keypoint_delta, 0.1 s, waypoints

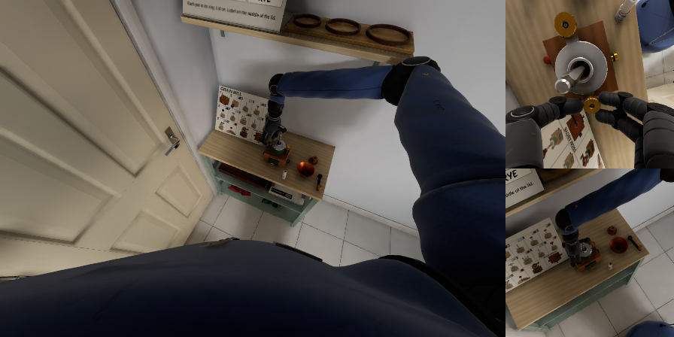R 106 794 673, -1 100 0, -71 -1 -71, 20, tips 0 -22 157, 15 23 159, -15 20 159. Base. Camera 929, 0 86 52, 100 0 0

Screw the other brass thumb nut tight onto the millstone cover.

R499500501477499511524499488t500501501i500500501m500501501 B500500500
